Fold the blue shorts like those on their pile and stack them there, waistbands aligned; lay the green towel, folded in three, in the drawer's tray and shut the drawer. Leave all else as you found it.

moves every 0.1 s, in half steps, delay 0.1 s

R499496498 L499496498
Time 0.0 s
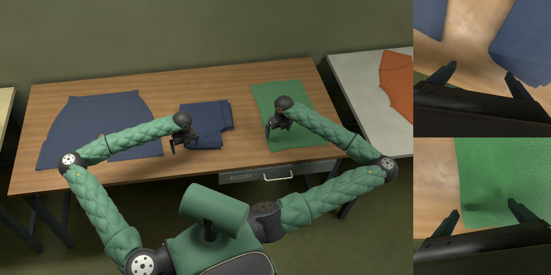C553 R584873541500600500592500538110e676824454 L467870516500600500592500538110e355818458

R493486497 L487488499
R486470497500502500500 L471472502500502500500
R478456495500504500500 L454458505500504500500
R475448497500504500500 L447450505500504500500
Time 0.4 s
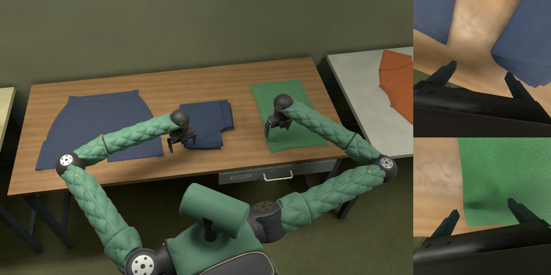C553 R582870541500600500593500537110e675824456 L464867517500600500593500537110e354817457

R472444496500504500500 L445446506500504500500
R472442496500506500500 L439444508500504500500
R469438496 L437442509500506500500
R467434497500504500500 L430436509502506499500
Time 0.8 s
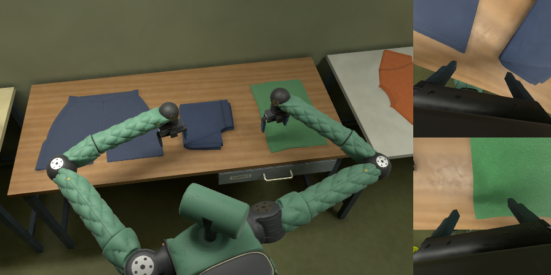C553 R578860541500600500594500535110e673828461 L454858518500600500594500535110e347813451

R465430496502506499500 L427434508500506500500
R464430495500506500500 L424432510500506500500
R468436494500506500500 L434438508e482476476
R476448496 L445448506500504500500e488478481
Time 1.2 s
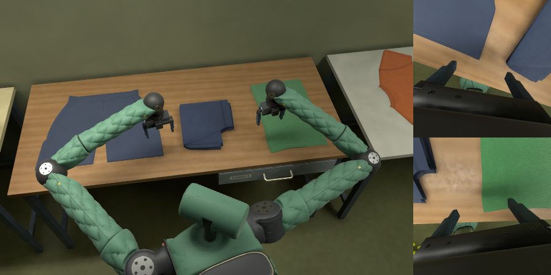C553 R570845540500600500595500531110e667834471 L437843521500600500595500530110e341809443

R482458497500504500500 L457460503
R482460497500504500500e476496534 L458460505501504502500
R479460497e482478528 L460462504
R480458494500502500500e484468524 L459462502500502500500
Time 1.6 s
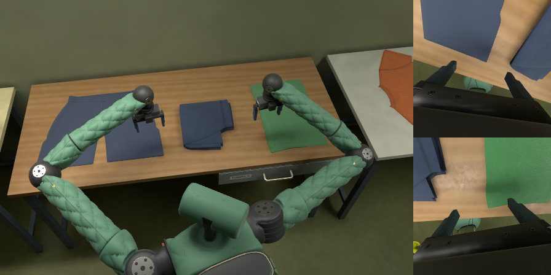C553 R566836540500600500596500528110e662835478 L428835523500600500596500528110e337804438

R478460495500504500500e483472525 L457464503500502500500e499502498
R479460497e483468522 L458460505500504500500e497476488
R480458498500504500500e483466522 L458460505500504500500e497456480
R481452496e482462521 L453454504500504500500e496456479
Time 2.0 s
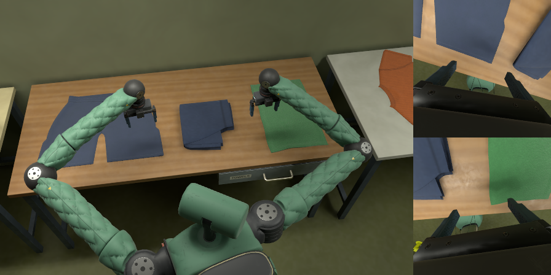C553 R561829540500600500597500526110e660828482 L419827524500600499597500526110e335801434

R478450495500504500500e481460522 L451454505e495478484
R473450495500504500500e479458523 L447452505502504499500e498474485
R469444496500504500500e475452525 L441448508501504502500e501456478
R469438496500504500500e474448523 L436440507501506502500e502456480
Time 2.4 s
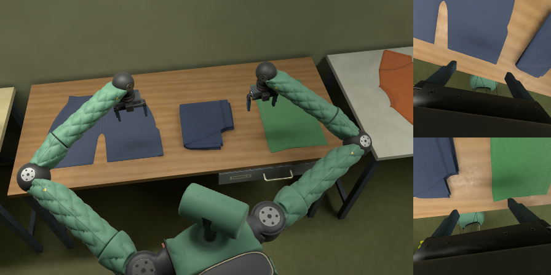C553 R557819540500600500597500523110e657820485 L409818526501600500597499523110e333793429

R469436496502506499500e472444522 L433438506e502468485
R466434495502506499500e471442521 L432438507500506500500e504458481
R466434495501506502500e471442521 L430436509500506500500e508456483
R469438496e469448519 L436438507
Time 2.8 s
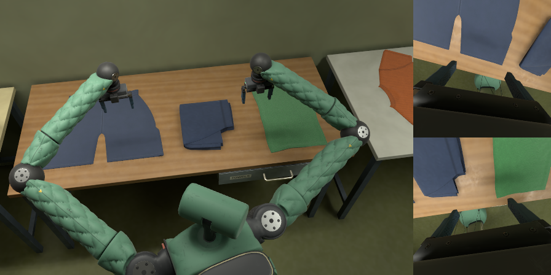C553 R551808539501600500598499520110e652808489 L397808527500600500598500520110e333783422

R472442496500504500500e470448516 L440444507500504500500
R473446495500504500500e472450513 L445450506501504502500
R475450494500504500500e472456513 L448454507501504502500e511478498
R479458497500504500500e477464512 L455460504500504500500e516466495
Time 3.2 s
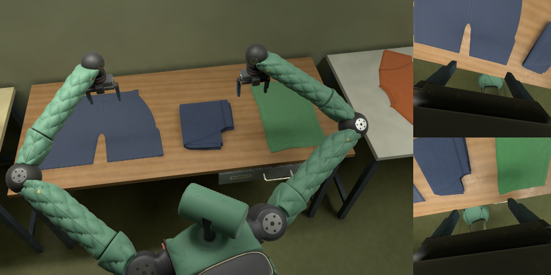C553 R545795539500600500599500516110e647797491 L383795530500600500599500516110e333778419

R485472495 L472472501e513474499
R495488496 L491488496
hold
hold
